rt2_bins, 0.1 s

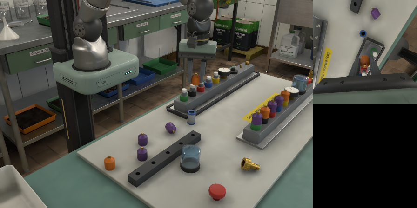R 555 35 138, 1 0 -100, -87 -49 0, 26. Camera 1079 -722 542, -59 65 -48, 74 68 0

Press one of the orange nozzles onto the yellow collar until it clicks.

0 125 146 130 128 128 138 255
